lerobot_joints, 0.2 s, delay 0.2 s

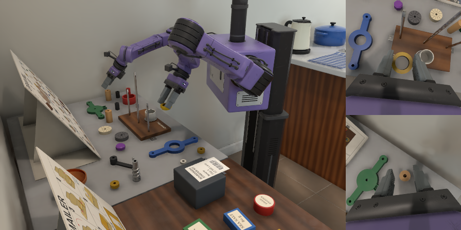R joints 97 63 77 104 -101 -81 -85, 618 -344 93, 57 -23 -79, -37 -93 0, 45. L joints 125 9 72 129 -59 -109 -4, 358 27 119, 56 26 -79, 42 -91 -1, 46. Torso joints 645. Base. Camera 489 1142 613, -13 -89 -44, -99 16 -2
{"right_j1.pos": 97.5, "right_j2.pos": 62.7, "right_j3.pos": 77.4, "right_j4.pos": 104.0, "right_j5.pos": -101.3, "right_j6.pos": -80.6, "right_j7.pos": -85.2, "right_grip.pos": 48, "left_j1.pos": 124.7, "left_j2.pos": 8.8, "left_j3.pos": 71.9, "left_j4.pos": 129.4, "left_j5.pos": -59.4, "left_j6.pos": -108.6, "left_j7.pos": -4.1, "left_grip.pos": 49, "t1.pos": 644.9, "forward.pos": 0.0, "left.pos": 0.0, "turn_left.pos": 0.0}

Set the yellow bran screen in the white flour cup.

{"right_j1.pos": 97.5, "right_j2.pos": 62.8, "right_j3.pos": 77.4, "right_j4.pos": 104.1, "right_j5.pos": -101.4, "right_j6.pos": -80.6, "right_j7.pos": -85.2, "right_grip.pos": 48, "left_j1.pos": 113.2, "left_j2.pos": 6.3, "left_j3.pos": 73.0, "left_j4.pos": 121.7, "left_j5.pos": -76.6, "left_j6.pos": -105.5, "left_j7.pos": -21.0, "left_grip.pos": 38, "t1.pos": 645.1, "forward.pos": 0.0, "left.pos": 0.0, "turn_left.pos": 0.0}
